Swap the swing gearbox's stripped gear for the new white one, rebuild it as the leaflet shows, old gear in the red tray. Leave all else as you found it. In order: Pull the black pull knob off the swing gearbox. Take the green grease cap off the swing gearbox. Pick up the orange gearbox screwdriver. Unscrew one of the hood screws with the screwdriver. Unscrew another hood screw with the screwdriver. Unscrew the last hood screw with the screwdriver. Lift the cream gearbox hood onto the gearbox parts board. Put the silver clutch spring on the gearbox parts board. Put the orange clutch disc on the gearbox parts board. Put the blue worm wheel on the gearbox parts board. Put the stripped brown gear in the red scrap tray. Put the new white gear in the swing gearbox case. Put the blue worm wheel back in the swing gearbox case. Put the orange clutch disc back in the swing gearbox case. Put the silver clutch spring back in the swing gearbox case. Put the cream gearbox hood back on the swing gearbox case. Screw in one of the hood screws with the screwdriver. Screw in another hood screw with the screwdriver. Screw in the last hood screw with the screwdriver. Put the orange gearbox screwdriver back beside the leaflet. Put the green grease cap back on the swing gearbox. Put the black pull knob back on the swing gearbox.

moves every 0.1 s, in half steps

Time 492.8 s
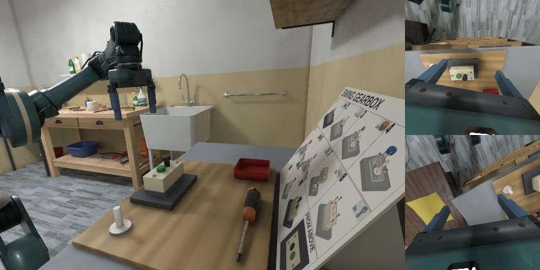C515 R409522317500600501561500579110e342481289 L450529399500600500561500579110e406489458

hold
R500494500 L500494500
R500480500e500482500 L500480500e500482500
R500466500e500464500 L500464500e500464500
R500460500e500458500 L500460500e500458500
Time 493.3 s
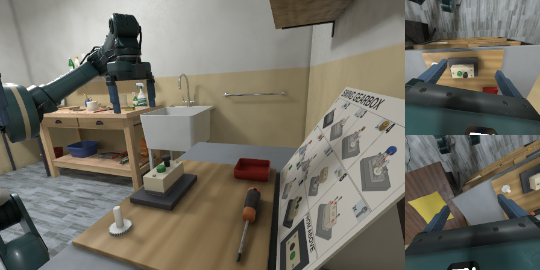C515 R409517317500600501561500579110e342477289 L450523399500600500561500579110e406484458

R500466500e500462498 L500466500e500462502
R500478500e500476498 L500480500e500476502
hold
hold
hold
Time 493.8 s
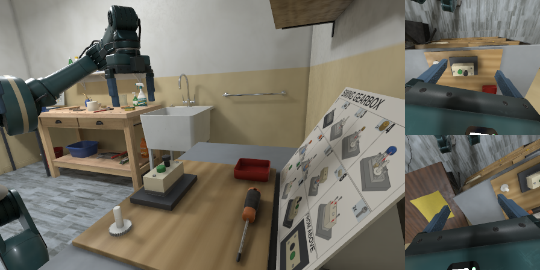C515 R409513317500600501561500579110e342471289 L450520399500600500561500579110e406479458

hold
hold
B500501501
B502504503
B504508507
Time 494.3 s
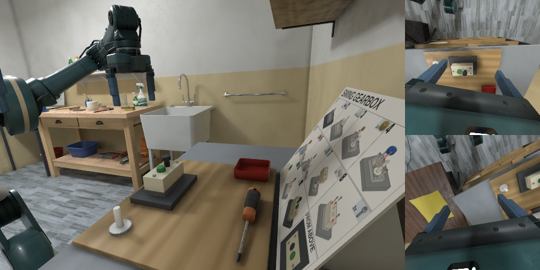C515 R410513319500600501560500580110e343471289 L451520401500600500560500580110e406479459

B506513511
B508517515
B509521518
B511524521
B512527524
